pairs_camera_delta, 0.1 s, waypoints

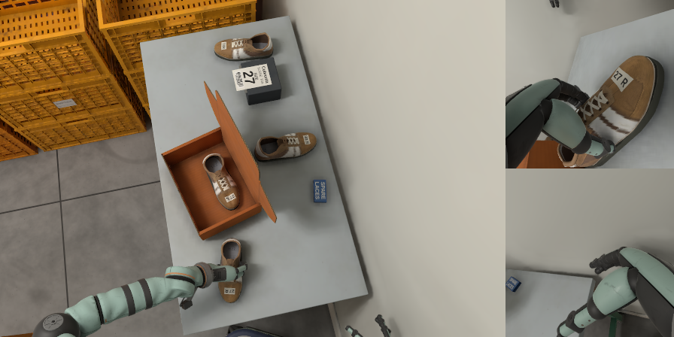R 280 389 1051, -41 -61 68, 88 -8 46, 81, tips 13 -10 103, 18 89 104, 3 90 105. L -64 281 1202, 11 -6 99, -99 1 11, 54, tips 13 -5 105, 17 -72 105, 3 -70 106. Base. Camera 1266, 0 -31 -95

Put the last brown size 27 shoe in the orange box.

R: position x=+0 y=+0 z=+0 rotation rx=+0.1 ry=+0.0 rz=+0.0 | L: position x=+0 y=-1 z=-2 rotation rx=+0.0 ry=+0.1 rz=+0.4 grip=-46 thumb thumb_x=+2 thumb_y=-35 thumb_z=-7 index index_x=+0 index_y=+22 index_z=-3 middle middle_x=+0 middle_y=+11 middle_z=-3
